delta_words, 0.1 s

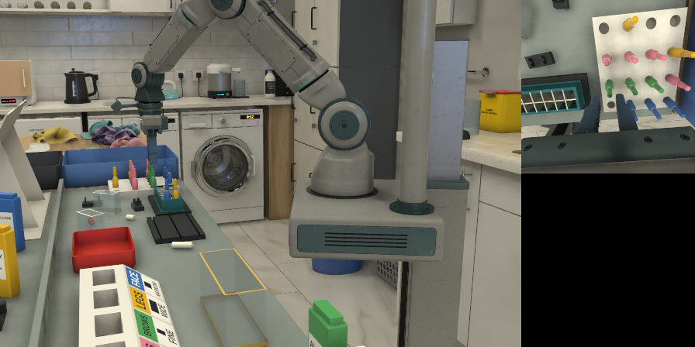R -298 276 1476, 0 100 1, -30 -1 95, 22. Base. Camera 381, 0 21 98, 100 1 0

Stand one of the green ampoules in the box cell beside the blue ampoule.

R down 4 away 1 tipaway 0 B500500500
